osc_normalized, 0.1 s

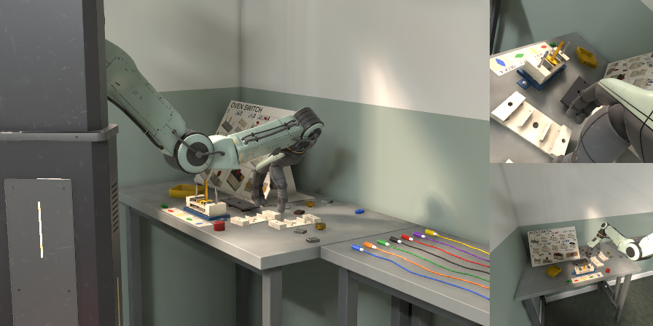R 501 -408 40, 0 -1 -100, 74 68 0, 66, tips 20 14 149, 31 98 150, 9 99 150, -14 49 80. Base. Camera -1562 -491 545, 98 7 -19, 7 -100 0

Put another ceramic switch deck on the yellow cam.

[0.000, -0.001, -0.028, 0.000, 0.000, 0.000, -0.15, 0.000, 0.000, 0.000, 0.000, 0.000, 0.000, 0.000, 0.000, 0.000, 0.000, 0.000, 0.000, 0.000, 0.000, 0.000]
